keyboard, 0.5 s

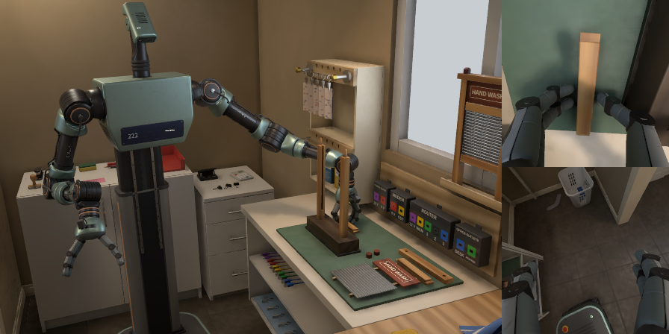R -488 691 1267, 16 79 -59, -99 12 -11, 126, tips 0 -80 143, 12 79 144, -12 79 144. L 340 774 1721, 0 100 0, -93 0 -36, 34, tips 0 26 146, 12 -25 146, -12 -25 146. Base. Camera 803, -1 30 95, 100 3 0

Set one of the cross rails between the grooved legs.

L> x15 thumb 0 -9 -1 index 0 8 0 middle 0 8 0
